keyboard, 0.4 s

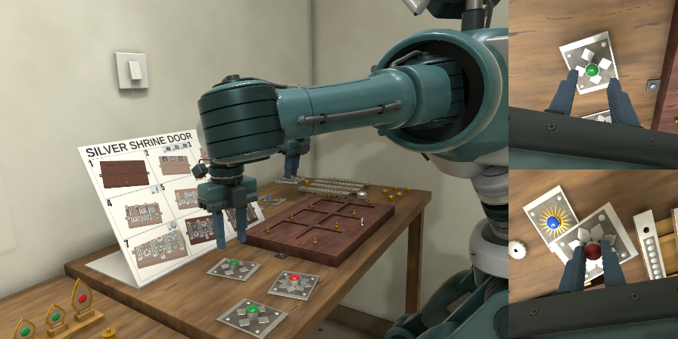R 106 270 1190, -13 98 13, 71 -1 71, 20. L -60 291 712, 1 100 1, 83 -1 56, 38. Base. Camera 359, -1 21 98, 100 5 0

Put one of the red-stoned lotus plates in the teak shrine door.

R> d8 s94 e5 x20
